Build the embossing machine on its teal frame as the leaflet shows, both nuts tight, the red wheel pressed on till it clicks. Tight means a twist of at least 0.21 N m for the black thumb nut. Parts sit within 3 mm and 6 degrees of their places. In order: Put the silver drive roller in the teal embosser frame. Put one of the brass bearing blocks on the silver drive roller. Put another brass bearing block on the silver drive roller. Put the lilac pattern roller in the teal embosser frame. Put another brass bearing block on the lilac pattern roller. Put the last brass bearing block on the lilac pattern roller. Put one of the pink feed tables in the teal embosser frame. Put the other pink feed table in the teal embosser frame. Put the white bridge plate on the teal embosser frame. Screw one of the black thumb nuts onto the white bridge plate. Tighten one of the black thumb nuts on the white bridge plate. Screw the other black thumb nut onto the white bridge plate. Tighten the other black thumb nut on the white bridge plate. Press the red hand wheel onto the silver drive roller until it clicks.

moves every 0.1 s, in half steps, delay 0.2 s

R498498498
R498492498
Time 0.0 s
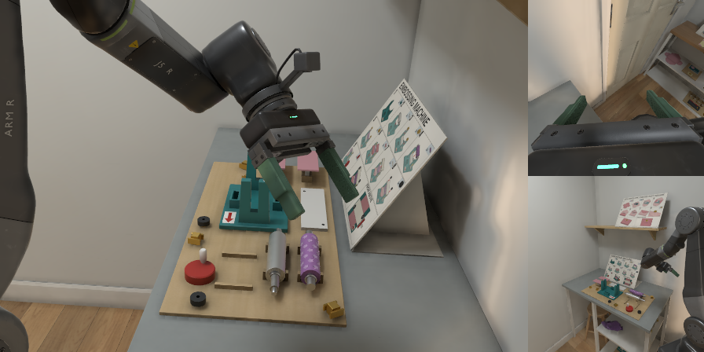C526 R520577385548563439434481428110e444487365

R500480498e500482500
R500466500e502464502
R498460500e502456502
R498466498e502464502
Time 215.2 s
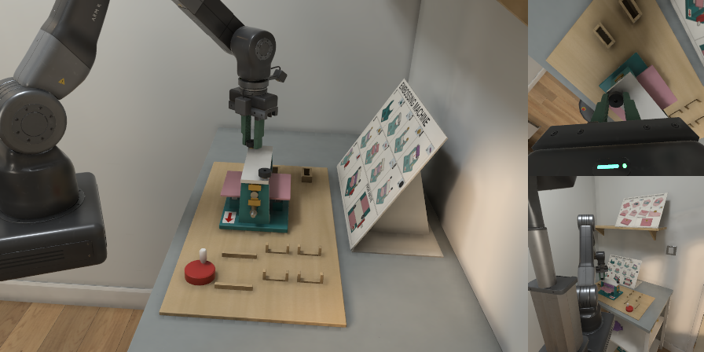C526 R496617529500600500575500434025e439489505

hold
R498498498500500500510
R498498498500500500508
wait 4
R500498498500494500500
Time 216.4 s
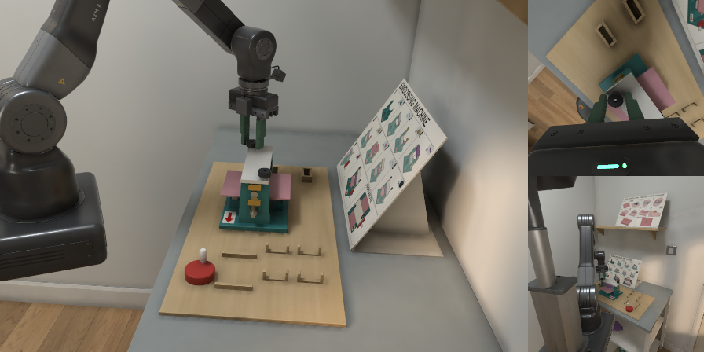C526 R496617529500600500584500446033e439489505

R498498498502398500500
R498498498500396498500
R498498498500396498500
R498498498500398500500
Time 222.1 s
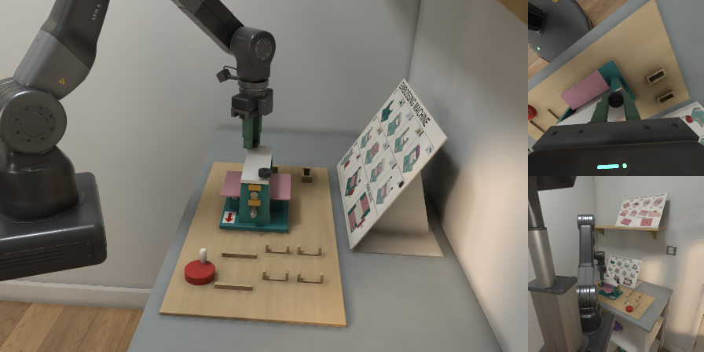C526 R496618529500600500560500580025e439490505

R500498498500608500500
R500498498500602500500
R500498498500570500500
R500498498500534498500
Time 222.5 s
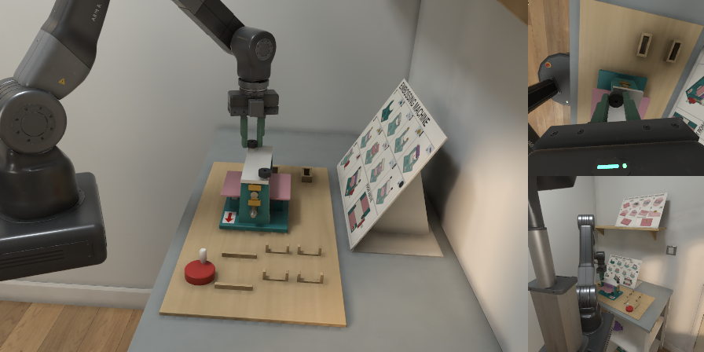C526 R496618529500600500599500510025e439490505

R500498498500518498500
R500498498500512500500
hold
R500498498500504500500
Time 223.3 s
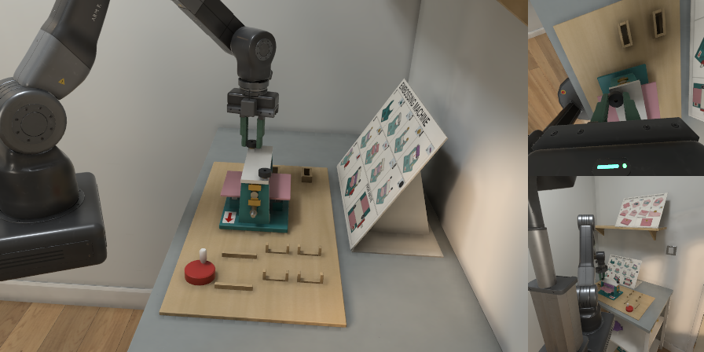C526 R496618529500600500597500474025e439490505

R500498498500534500500
R500498498500524498500
R500498498500518498500
R500498498500514500500
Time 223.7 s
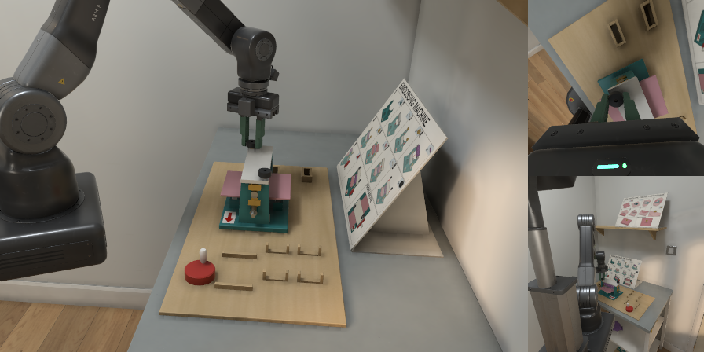C526 R496618529500600500590500456025e439490505

hold
hold
R500498498500504500540
R500498498500504498540
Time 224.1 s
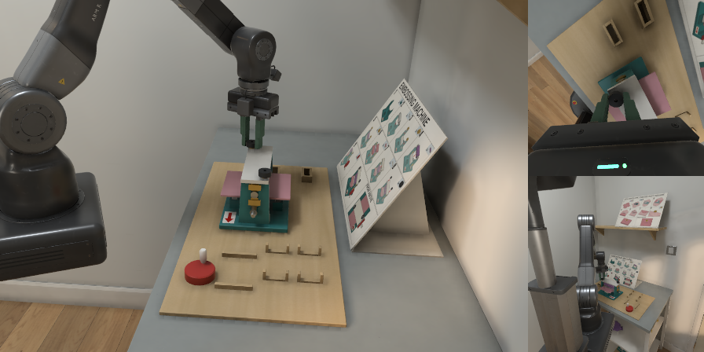C526 R496618529500600500587500450025e439490505

R500498498500504498540
R498498498500502500540
R498500498500500500521
hold
hold
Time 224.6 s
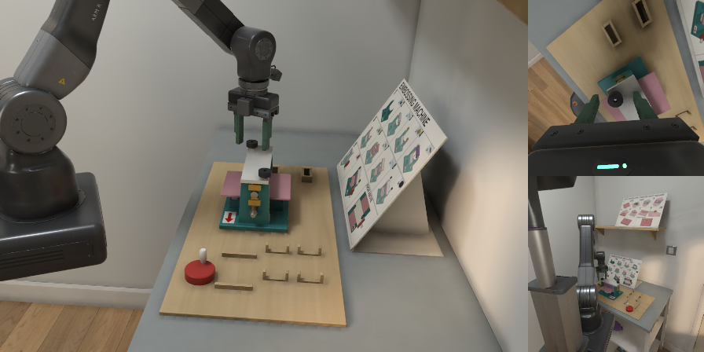C526 R496617529500600500586500449069e439489505

R496498500
hold
R498498498
hold
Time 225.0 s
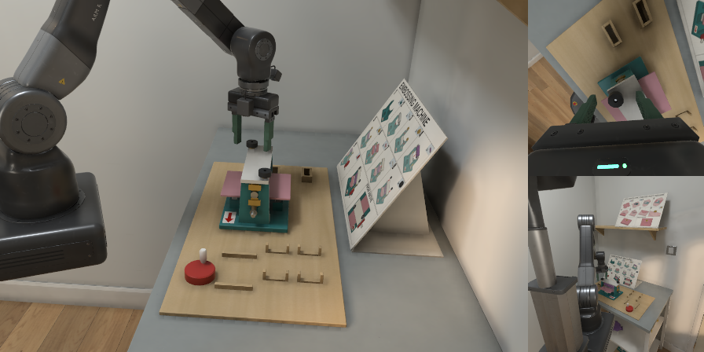C526 R496618529500600500586500449072e439490505

R498498498500494500500
R498498500500456500500
R498498500500416500500
R498498498500400500500
R498498498500398500500
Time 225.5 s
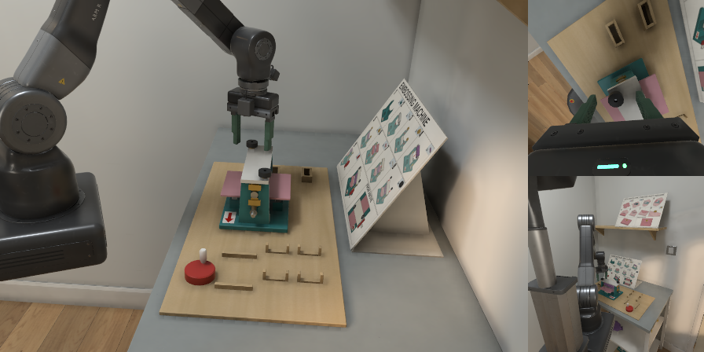C526 R496618529500600500593500462072e439489505

R498498498500396500500
R498500498500396500500
R498500498500398500500
R498498498500398500500
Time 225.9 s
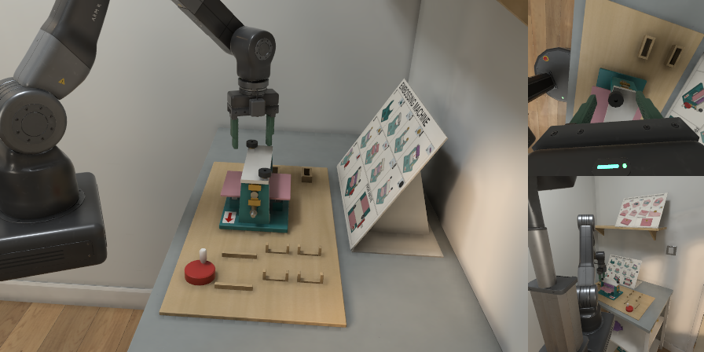C526 R496617529500600500593500538072e439489505

R500498498500396500500
R498494496502402500500
R492478484502432504500
R488460470500462508500
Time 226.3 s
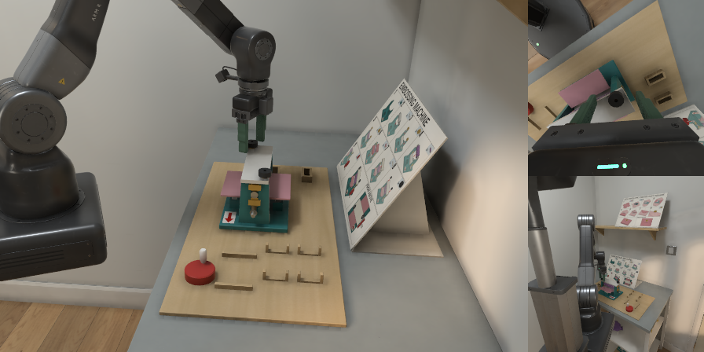C526 R496618529500600500538500592072e439489505

R484462456500470512500
R480474446500468514500
R478486442498466514500
R478492442498466514500
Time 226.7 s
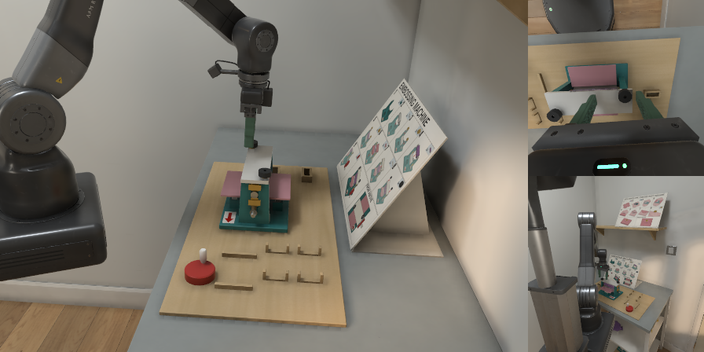C526 R494611523495600501500499600072e436486500

R478498442496466516500
R480502442494466516500
R480508442494466514500
R480514440494466512500
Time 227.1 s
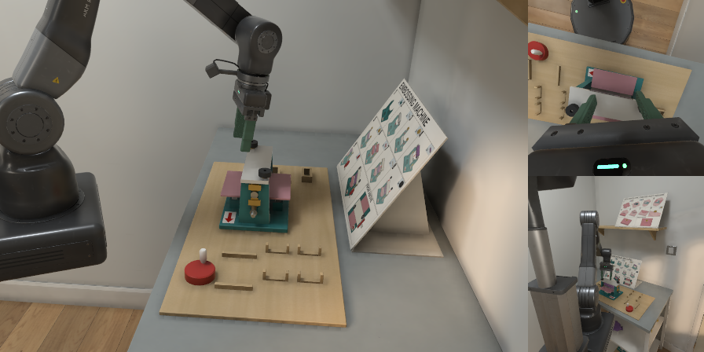C526 R489609510484599496474499596072e436485495

R478518440492466512500
R480522442492466512500
R482524442490464512500
R482528440490464512500
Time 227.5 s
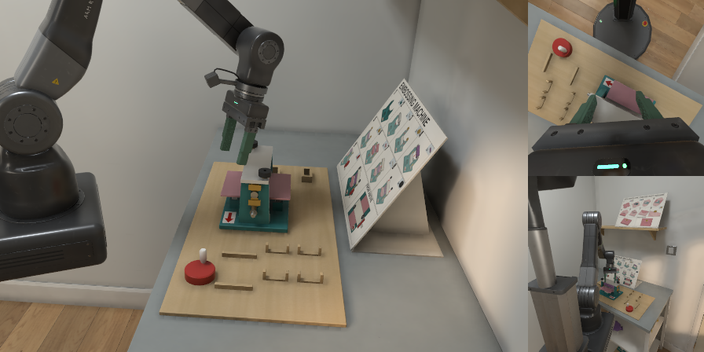C526 R485612497476596486449500586072e440486493

R482532442490466510500
R482532440488466510500
R482532440488466508500
R484532442488466508500
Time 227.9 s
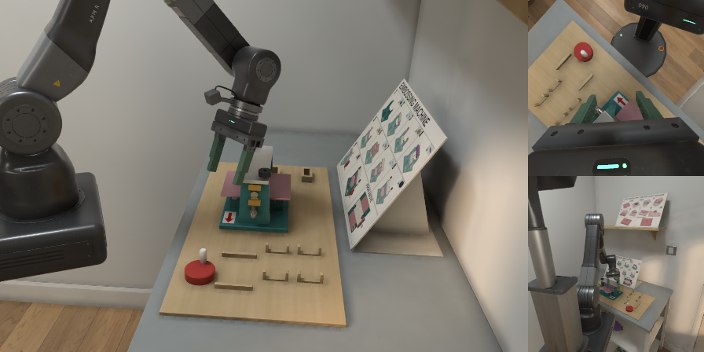C526 R481619484473592473428499570072e445489494

R484532442486466508500
R484532442486466506500
R484532440486464504500
R486532440486464504500
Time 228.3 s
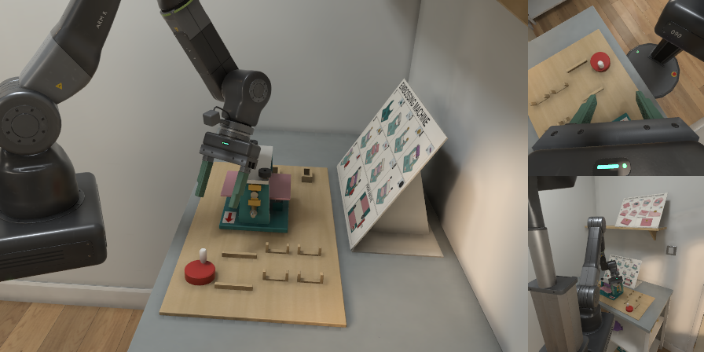C526 R478626471476587458413499549072e451493495

R486532440486466504500
R488530444486468502500
R490524458488474500500
R492516472492482500500
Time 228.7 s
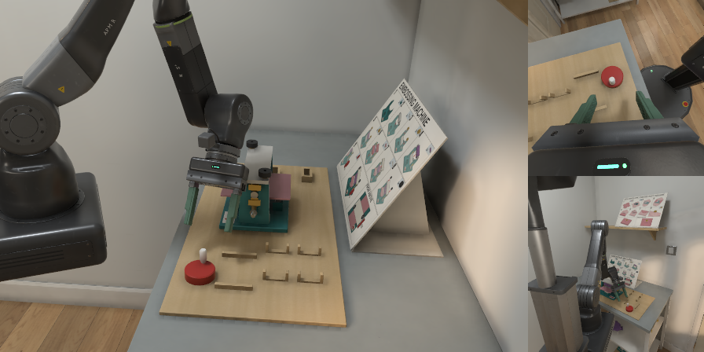C526 R475634458485581443403499524072e458499495

R494508482496488500500
R496504490498494500500
R498502494498496500500
R498500496
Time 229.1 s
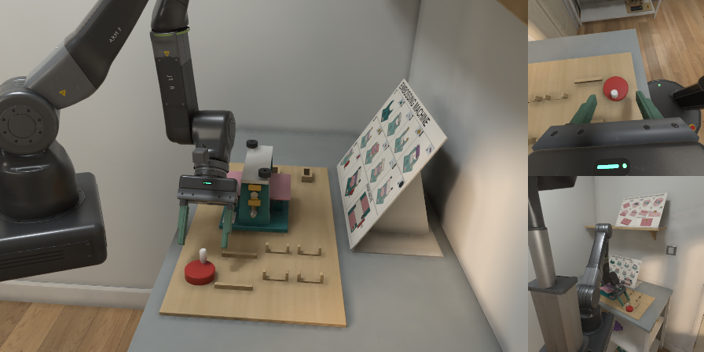C526 R474638451494577437400499509072e464503493

R498500498
hold
hold
hold
hold
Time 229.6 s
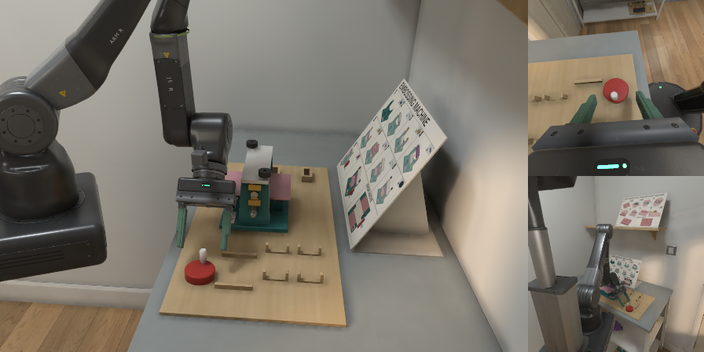C526 R474638450495577436400499507072e465504492

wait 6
R496520482500500498500
R496540466
R496542466
R496530474
R496518484
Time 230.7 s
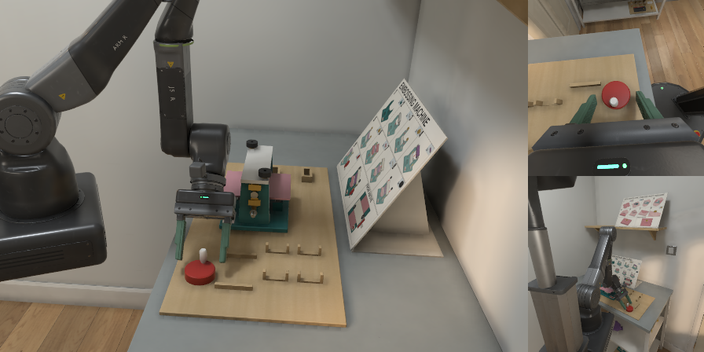C526 R473644446495577436400500507072e470508488

R498510490
hold
hold
hold
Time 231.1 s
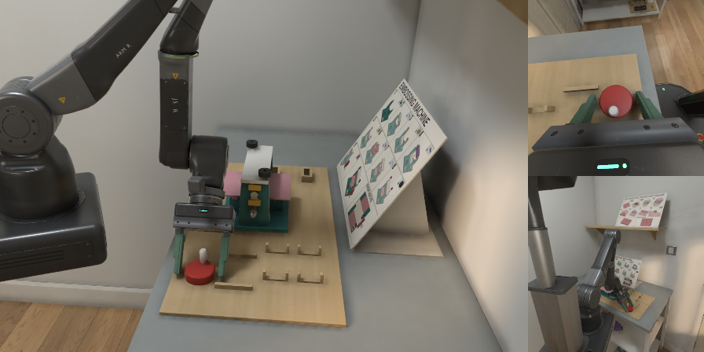C526 R473648443495577436400500507072e476513483

R498500500500500498460
R498500500500500498460
R498500500500500500460
hold
hold
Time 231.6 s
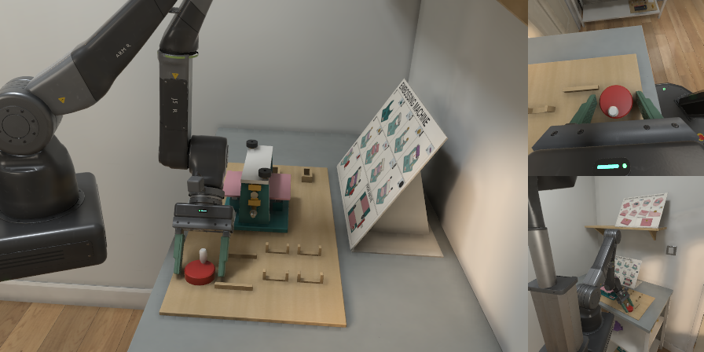C526 R473648443496577436400500507072e476513483

R498500498500498498460
R498500498500500500490
R498500500500500500490
R500500500500500498490
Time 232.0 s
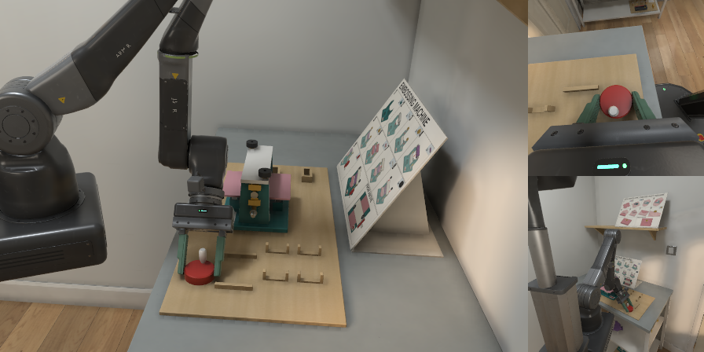C526 R473648442496577436400500507056e476513483

hold
hold
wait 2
R504482506508500498500
R508468512518500498500
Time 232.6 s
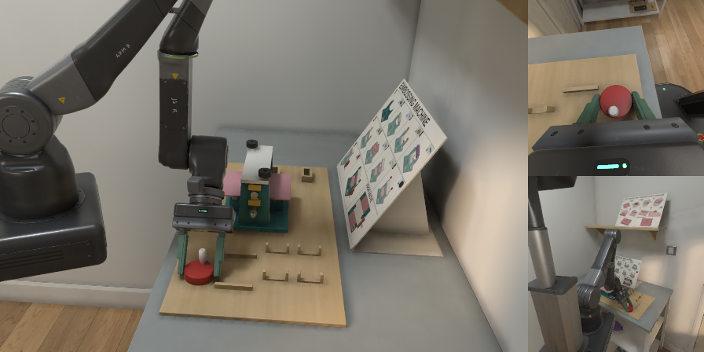C526 R473648442496577436400500507056e476513483

R510470518528500498500
R516482522534498498500
R518490524536500498500
R518492526536500498500
